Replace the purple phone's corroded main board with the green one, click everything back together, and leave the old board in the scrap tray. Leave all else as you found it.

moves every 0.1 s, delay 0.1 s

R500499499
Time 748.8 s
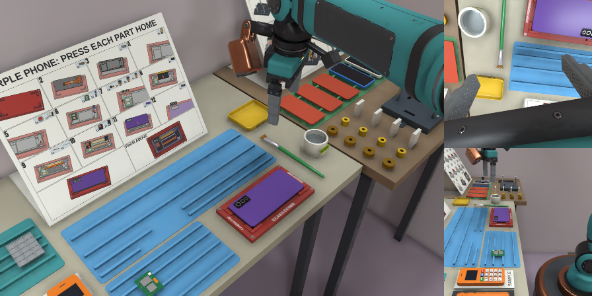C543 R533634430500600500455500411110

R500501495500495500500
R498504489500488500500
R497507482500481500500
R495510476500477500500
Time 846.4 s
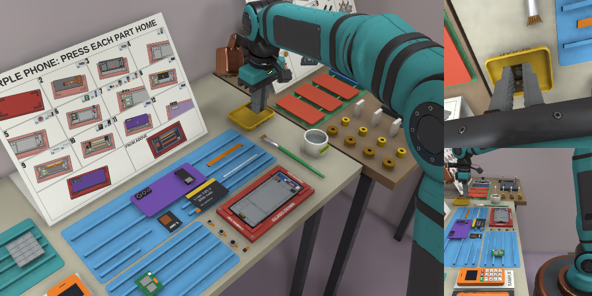C543 R525665468500600499426499432013

R501505504
hold
hold
hold
R500505499
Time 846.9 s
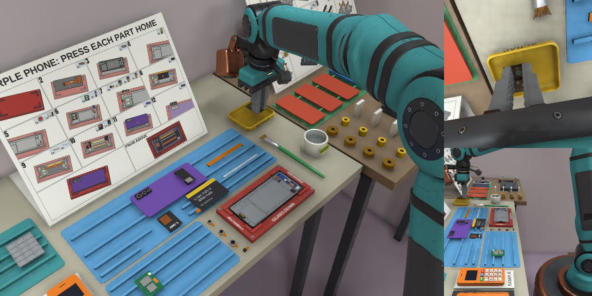C543 R525667469500600500426500432013

R500511499
R500515499
R500515499
R501512499
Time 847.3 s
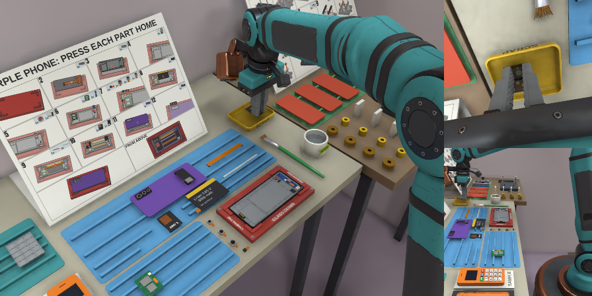C543 R525670469500600500426500432013

R501509499
hold
hold
hold
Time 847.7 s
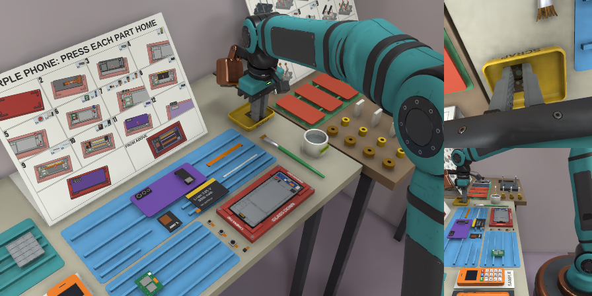C543 R525674469500600500426500432013

hold
hold
R500500499500500500507
hold
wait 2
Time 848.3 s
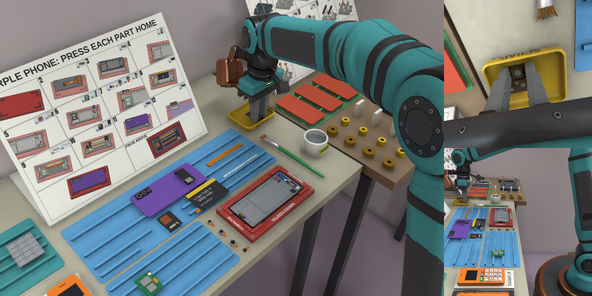C543 R525674469500600500426500432021

R500497499
R500493499
R500487499
R501481499
R501480497
R501482496
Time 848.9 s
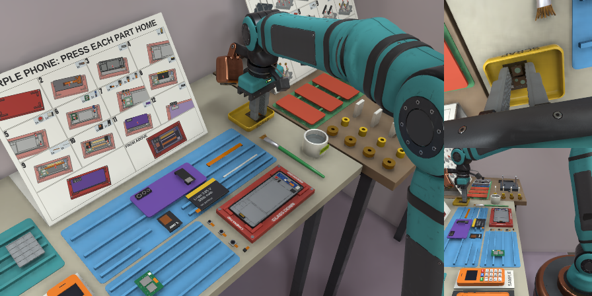C543 R525670469500600500426500432020

R500487487
R500492475
R498495458
R496497444
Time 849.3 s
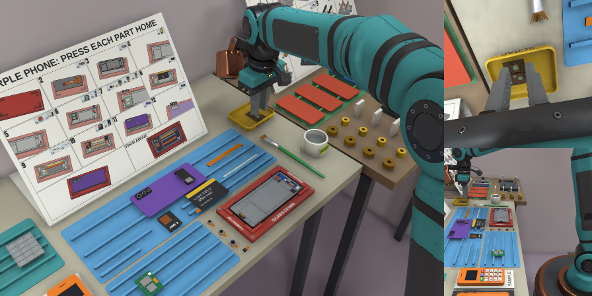C543 R525667467500600500426500432020

R493497433500500500514
R490498427
R488498426
R485498426
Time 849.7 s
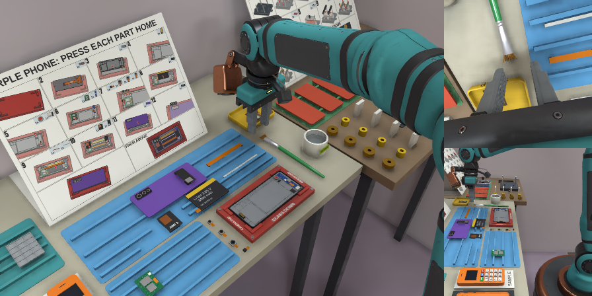C543 R522666446500600500426500432034

R482498426
R480499427
R478499427
R476499428
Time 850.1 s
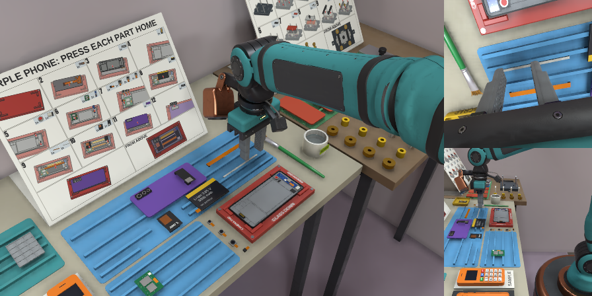C543 R517666426500600500426500432034

R473498429
R471499429
R469499430
R467499431
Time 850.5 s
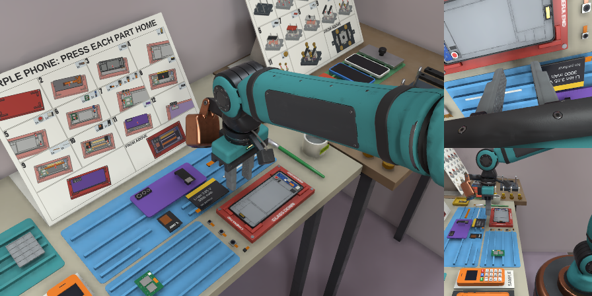C543 R509666404500600500426501432034

R465499433
R463499434
R461500435
R459500437
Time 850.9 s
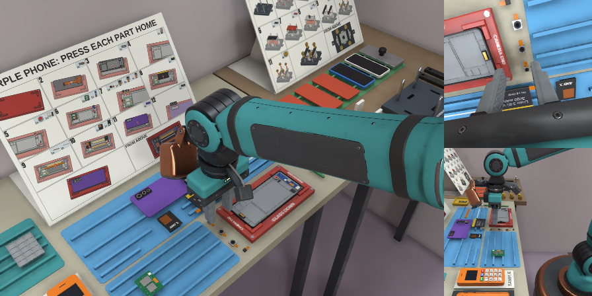C543 R497667381501600501426501432034

R457500438
R455500439
R455500444
R458501451
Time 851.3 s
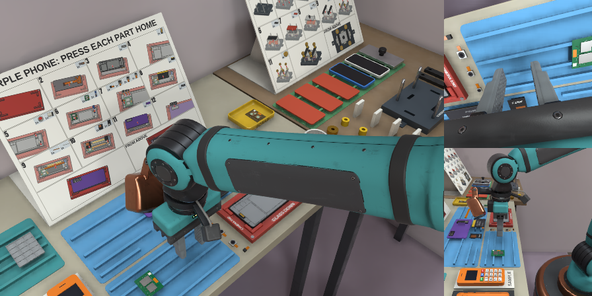C543 R485667365501600501426501432034

R465501462
R474502473
R483502483
R491501491
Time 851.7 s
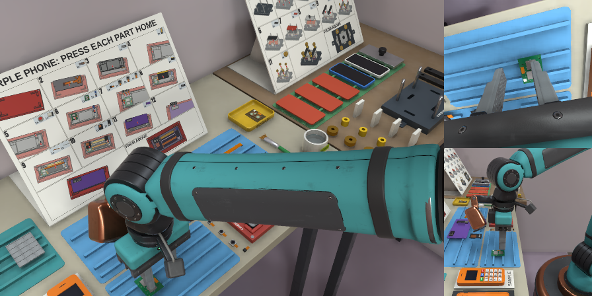C543 R473668351500600500426501432034

hold
hold
hold
hold
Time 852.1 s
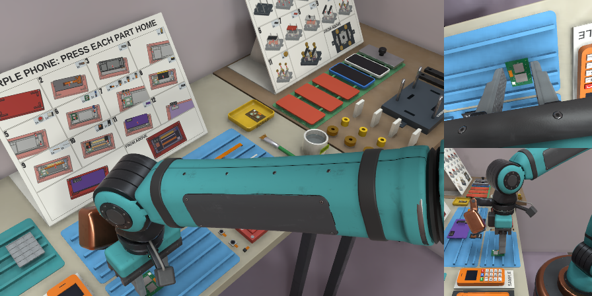C543 R471668349500600500426500432034

R500504500500500500497
R500508500
R500510500500500500497
R500510500
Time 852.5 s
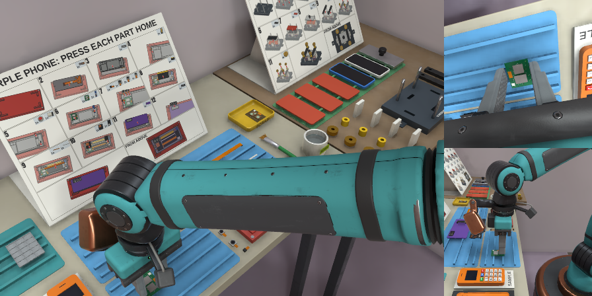C543 R471670350500600500426500432028

R501507500500500500497
R501505500
hold
hold
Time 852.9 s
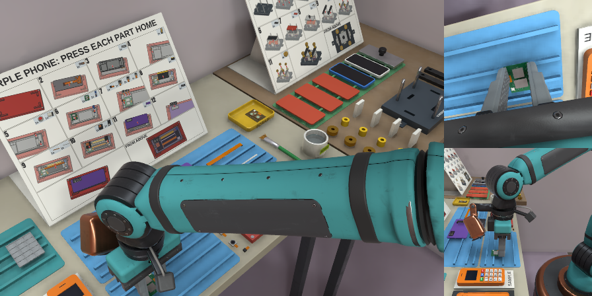C543 R471672350500600500426500432025

hold
R500499500500500500497
hold
R500499500500500500497
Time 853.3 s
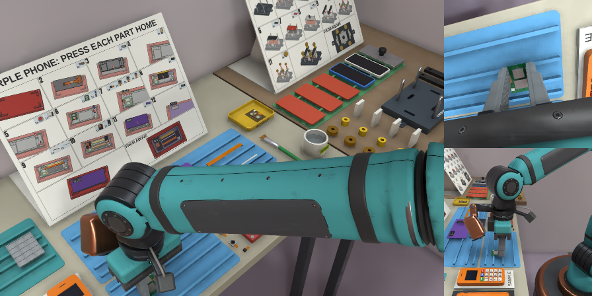C543 R471672350500600500426500432022

hold
R501499500500500500497
hold
R501499499500500500497
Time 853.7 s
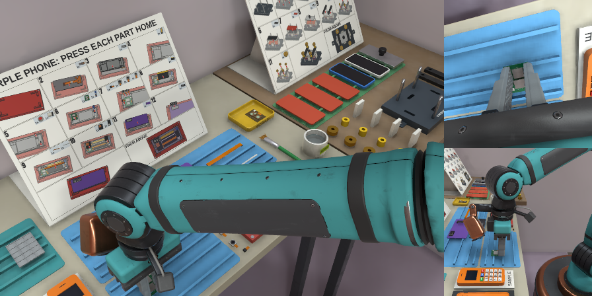C543 R471672350500600500426500432016

hold
R501499499500500501497
hold
R501499500
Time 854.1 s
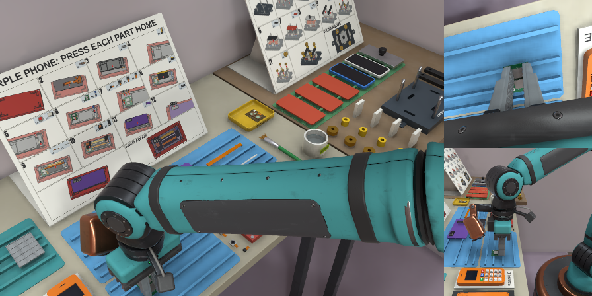C543 R471672350500600500426500432014

hold
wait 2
R501496500
R502492501
R507489505
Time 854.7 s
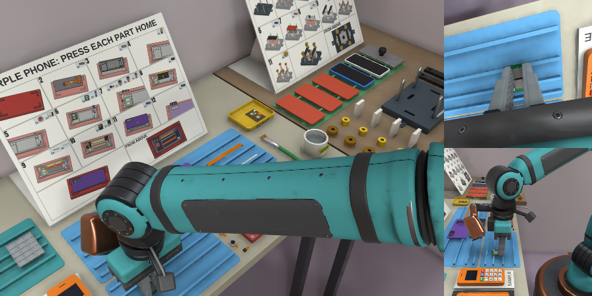C543 R471672350500600500426500432013

R515487512
R528488522
R539489532
R548491539
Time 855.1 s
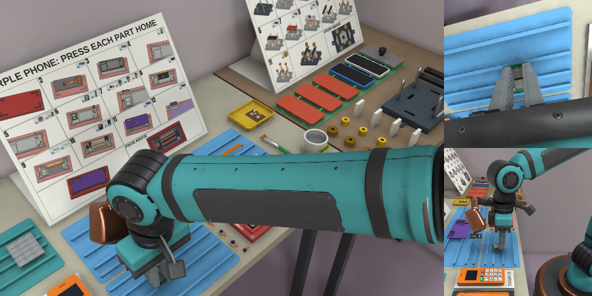C543 R477668355499600499426499432013

R553493542
R555495544
R556497545501500499500
R556498545
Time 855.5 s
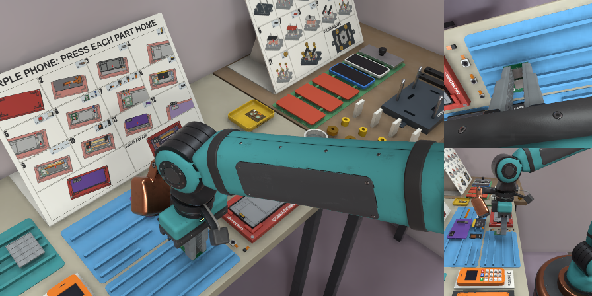C543 R494667368499600499426499433013

R556500545
R553501542
R549502539
R540503532
